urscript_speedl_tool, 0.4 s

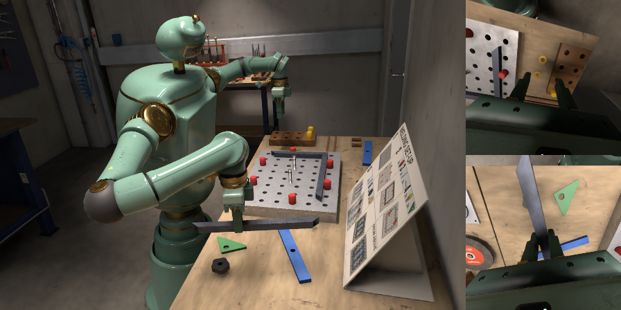R -42 544 752, 0 100 -1, 6 1 100, 20. L 151 503 1451, 0 100 0, 29 0 96, 50. Base. Camera 674, -4 42 91, 99 10 0

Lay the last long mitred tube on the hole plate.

speedl(in_tool([-0.052, 0.287, 0.000, -0.01, -0.01, -1.00]), a=5) # right
rq_move(232) # right
speedl(in_tool([0.000, 0.000, 0.000, 0.00, 0.00, 0.00]), a=5) # left
rq_move(140) # left
set_base([0.000, 0.000, 0.000])
